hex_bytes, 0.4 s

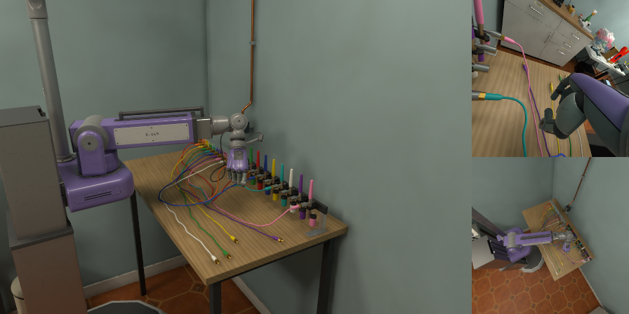R 26 602 1253, 2 99 10, -1 10 -99, 6, tips 18 30 104, 18 66 105, 6 36 85, -9 32 78, -18 32 69. Base. Camera 742, 0 36 93, 100 0 0

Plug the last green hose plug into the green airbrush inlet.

746CD28A9788845D55F158008008008008008008008008008008008007FE80A80E800800800
